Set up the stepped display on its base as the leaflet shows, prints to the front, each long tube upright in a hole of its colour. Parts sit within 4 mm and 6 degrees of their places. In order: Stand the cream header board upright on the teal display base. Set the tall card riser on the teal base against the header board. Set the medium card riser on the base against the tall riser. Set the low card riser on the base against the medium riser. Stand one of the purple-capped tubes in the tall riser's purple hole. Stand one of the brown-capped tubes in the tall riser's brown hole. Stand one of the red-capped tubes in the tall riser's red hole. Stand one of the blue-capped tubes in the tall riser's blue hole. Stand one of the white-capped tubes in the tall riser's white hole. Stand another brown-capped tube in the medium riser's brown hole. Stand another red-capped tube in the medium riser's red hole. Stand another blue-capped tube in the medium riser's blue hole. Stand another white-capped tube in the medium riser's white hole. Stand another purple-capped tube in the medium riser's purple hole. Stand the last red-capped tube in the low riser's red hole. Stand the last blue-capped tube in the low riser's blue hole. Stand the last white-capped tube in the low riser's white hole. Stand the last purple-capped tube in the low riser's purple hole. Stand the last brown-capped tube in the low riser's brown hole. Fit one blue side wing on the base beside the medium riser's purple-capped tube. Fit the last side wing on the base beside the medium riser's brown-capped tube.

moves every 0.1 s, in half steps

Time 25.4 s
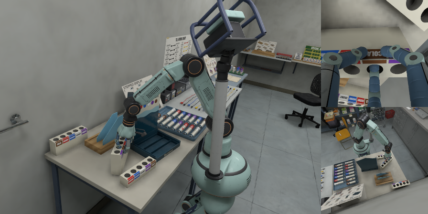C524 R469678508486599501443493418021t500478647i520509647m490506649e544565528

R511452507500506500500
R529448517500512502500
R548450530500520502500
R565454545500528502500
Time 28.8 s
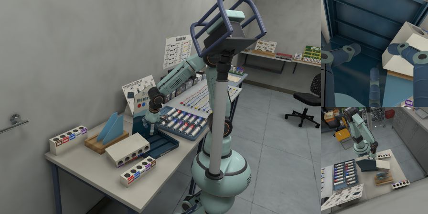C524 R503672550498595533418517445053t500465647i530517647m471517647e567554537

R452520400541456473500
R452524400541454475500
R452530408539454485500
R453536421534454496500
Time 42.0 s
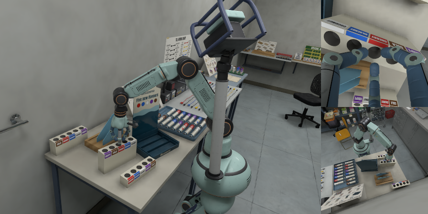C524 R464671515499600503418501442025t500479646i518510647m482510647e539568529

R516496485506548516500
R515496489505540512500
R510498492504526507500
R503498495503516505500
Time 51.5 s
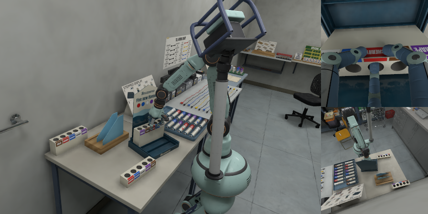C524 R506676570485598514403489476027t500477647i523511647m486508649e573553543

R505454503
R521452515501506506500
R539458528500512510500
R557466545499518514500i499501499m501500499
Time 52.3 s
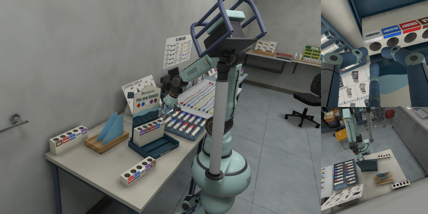C524 R524662588473595515404474493027t500479647i519511646m481511647e592550532

R547496585501492496500
R538502591500484490500
R532506596499478485500
R531508600500474484500
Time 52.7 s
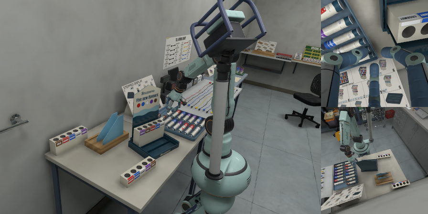C524 R533661608476596512404479482027t500479647i519511646m481511647e584551540

R530508598502472482500
R525508586502476484500
R520506571501482488500
R515504549500486490500
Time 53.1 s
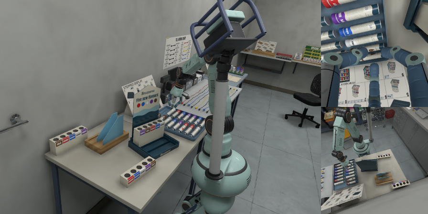C524 R539663627485598509407489465027t500479647i519511646m481511647e577554554

R509502529501492494500
R503502513
hold
hold
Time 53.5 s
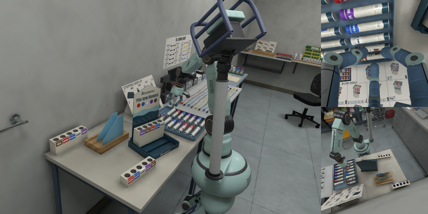C524 R540663631487599509408491462027t500479647i519511646m481511647e576555558

hold
hold
B499502500
B498505500
B498507500
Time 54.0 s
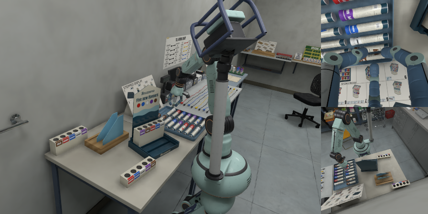C524 R540663629487599509408491462027t500479647i519511646m481511647e576555556

B497508500
B496509500
B496511500
B496513500
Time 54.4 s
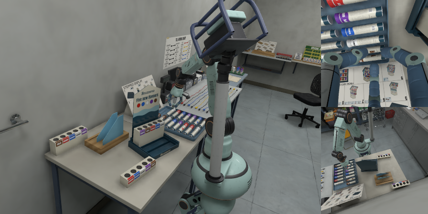C524 R539663625487599509408491462027t500479647i519511646m481511647e575555552

B495515501
B494516501
B494518500
B493519500
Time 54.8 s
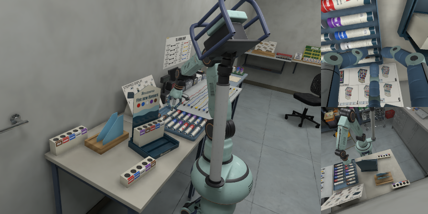C524 R537663617487599509408491462027t500479647i519511646m481511647e574555545

B492521500
B492522500
B492524500
B491526500
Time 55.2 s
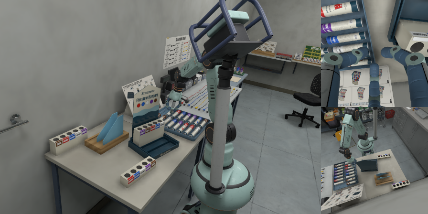C524 R535663606487599509408491462027t500479647i519511646m481511647e572555534

B490527501
B490528501
B490529500
B489531500
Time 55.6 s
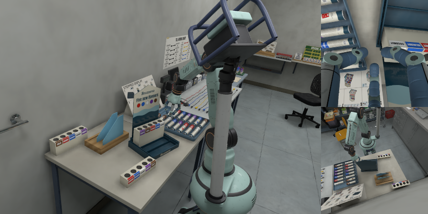C524 R533663593487599509408491462027t500479647i519511646m481511647e570555522

B489531500
B488533500
B488534501
B488535501
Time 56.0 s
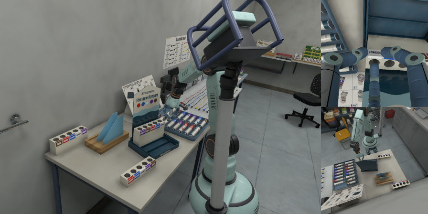C524 R530663577487599509408491461027t500479647i519511646m481511647e567555506

B488535500
B487536500
B487537501
B486538501
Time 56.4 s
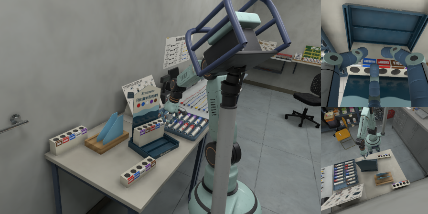C524 R527663561487599509408491461027t500479647i519511646m481511647e564555490

B486538500
B486539500
B486540500
B486540501
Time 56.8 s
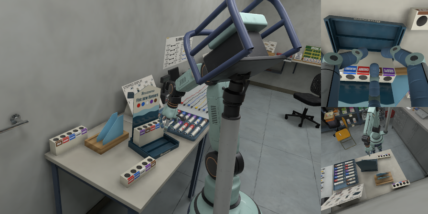C524 R524663542487599509408491461027t500479647i519511646m481511647e561555472

B486539501
B486539500
B486540500
B486541500
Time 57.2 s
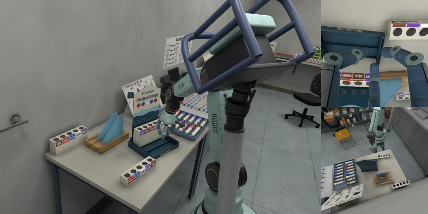C524 R521663524487599509408491461027t500479647i519511646m481511647e558555453

B486541501
B486540501
B485540500
B485540500
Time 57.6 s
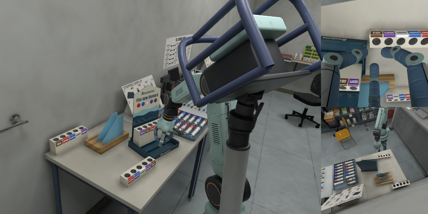C524 R518663505487599509408491461027t500479647i519511646m481511647e555555434

B486540501
B487539501
B486539500
B486538500
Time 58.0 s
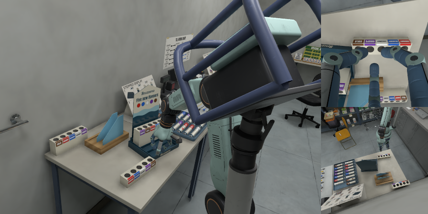C524 R514663487487599509408492461027t500479647i519511646m481511647e552555416

B487538500
B487537501
B487535501
B488535500
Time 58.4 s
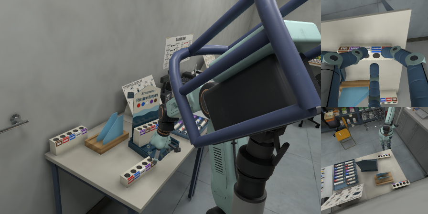C524 R511663470487599509408492461027t500479647i519511646m481511647e549555399

B488534500
B488533500
B488533500
B489531501
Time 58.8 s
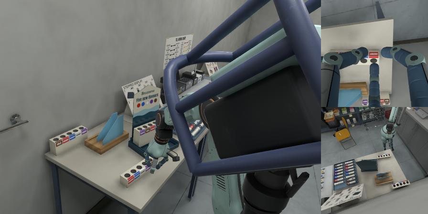C524 R509663454487599509408491461027t500479647i519511646m481511647e547555384

B489530501
B490529500
B490528500
B491526500
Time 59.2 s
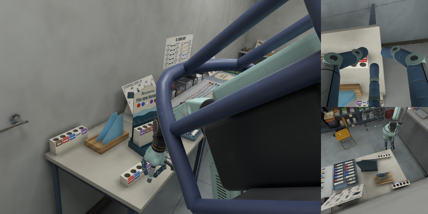C524 R507663441487599509408492461027t500479647i519511646m481511647e544555370

B491525500
B492524500
B492522501
B493520501
